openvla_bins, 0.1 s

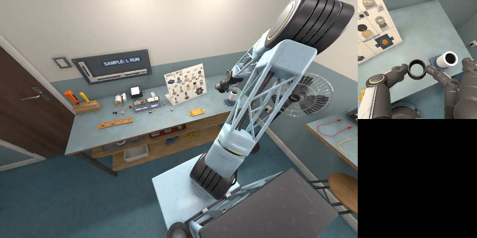R 380 -258 1027, 8 6 100, 99 6 -8, 40, tips 0 -33 176, 30 112 167, 0 30 178, -30 112 166. Base. Camera 858, 0 -62 -79

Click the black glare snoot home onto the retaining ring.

146 123 133 131 133 134 41 128 128 128 128 128 128 128 128 128 128 128 128 128 128 128
